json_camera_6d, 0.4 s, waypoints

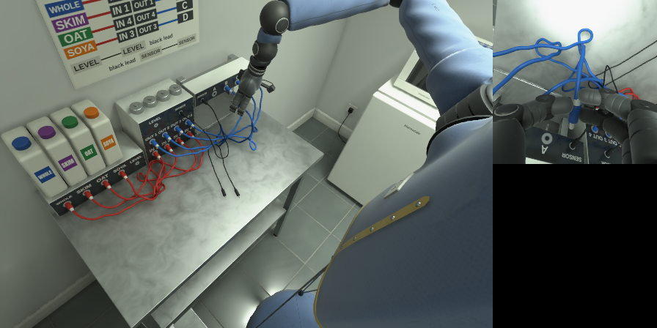R -25 -217 1083, -32 53 79, -34 71 -61, 6, tips 0 -14 158, 15 13 159, -15 16 160. Base. Camera 898, 10 -63 -77
{"arm": {"position": [-0.025, -0.217, 1.083], "rotation": [0.884, 0.465, 0.043, -0.344, 0.710, -0.614], "gripper": 0.006, "thumb": [0.000, -0.014, 0.158], "index": [0.015, 0.013, 0.159], "middle": [-0.015, 0.016, 0.160]}, "base": [0.000, 0.000, 0.000]}

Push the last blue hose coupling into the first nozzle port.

{"arm": {"position": [-0.066, -0.245, 1.120], "rotation": [0.770, 0.594, -0.231, -0.610, 0.582, -0.538], "gripper": 0.000, "thumb": [0.000, -0.004, 0.152], "index": [0.015, 0.005, 0.155], "middle": [-0.015, 0.006, 0.156]}, "base": [0.000, 0.000, 0.000]}
